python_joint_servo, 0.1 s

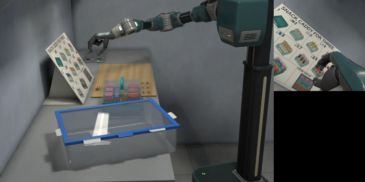R joints 59 55 -60 96 18 -59 66, 696 -301 179, 43 -12 -89, 86 -25 45, 28, tips 15 25 124, 24 68 125, 6 68 125, -10 40 66, -21 39 60. Torso joints 685. Base. Camera 1013 1654 644, -25 -91 -33, -96 27 -2
arm.servo_j([1.024, 0.959, -1.046, 1.677, 0.312, -1.028, 1.147])
arm.gripper.move(0.028)
arm.move_thumb(0.015, 0.025, 0.124)
arm.move_index(0.024, 0.068, 0.125)
arm.move_middle(0.006, 0.068, 0.125)
arm.move_ring(-0.010, 0.040, 0.066)
arm.move_little(-0.021, 0.039, 0.060)
torso.move(0.685)
base.move(0.000, 0.000, 0.000)

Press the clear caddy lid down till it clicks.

arm.servo_j([0.981, 1.039, -1.036, 1.606, 0.273, -0.848, 1.169])
arm.move_thumb(0.014, 0.025, 0.124)
arm.move_middle(0.006, 0.069, 0.125)
arm.move_ring(-0.010, 0.041, 0.066)
